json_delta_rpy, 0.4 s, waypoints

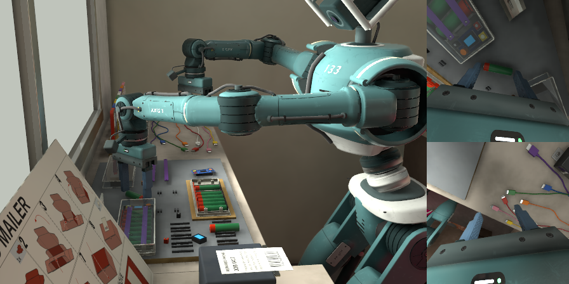R 403 -402 132, 0 0 -100, 67 -74 -1, 70. L 581 10 38, 0 0 -100, 68 -73 0, 72. Base. Camera 517 1170 485, -10 -96 -27, -99 11 0

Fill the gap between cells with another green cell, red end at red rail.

{"left": {"position": {"x": 0.1, "y": 0.1, "z": 0.0}, "grip": 0.21}}
